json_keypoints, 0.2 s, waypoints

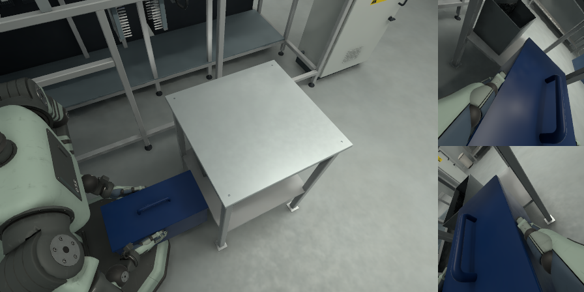R 209 -54 187, 22 96 -19, 75 -29 -59, 25, tips 47 88 62, 23 120 81, 4 130 84, -15 122 82. L 216 35 191, 33 -93 -18, -73 -37 57, 25, tips 47 -87 63, 23 -120 81, 4 -130 85, -15 -123 81. Camera 296 -414 1172, 27 47 -84, 89 -46 3
{"right": {"points": [182.6, -168.4, 210.1, 192.5, -47.2, 200.3, 226.2, -60.3, 173.8], "thumb": [46.6, 87.7, 61.9], "index": [22.5, 120.5, 81.1], "middle": [3.7, 129.9, 84.4], "ring": [-14.8, 121.6, 82.0]}, "left": {"points": [176.2, 146.6, 212.7, 199.4, 27.1, 203.9, 232.5, 43.9, 178.2], "thumb": [46.6, -87.2, 62.9], "index": [22.8, -120.4, 81.4], "middle": [3.8, -129.7, 84.5], "ring": [-14.7, -122.5, 80.7]}}

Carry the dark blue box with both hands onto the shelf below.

{"right": {"points": [224.6, -143.3, 210.9, 227.9, -22.4, 206.8, 252.2, -27.6, 188.7], "thumb": [46.8, 88.3, 62.3], "index": [25.6, 101.7, 96.2], "middle": [10.2, 99.3, 105.8], "ring": [-11.7, 109.4, 93.7]}, "left": {"points": [215.6, 128.5, 213.7, 235.4, 9.2, 211.6, 259.1, 17.3, 194.0], "thumb": [47.7, -87.2, 62.8], "index": [22.4, -110.5, 90.9], "middle": [10.4, -101.7, 105.5], "ring": [-10.7, -95.7, 100.5]}}
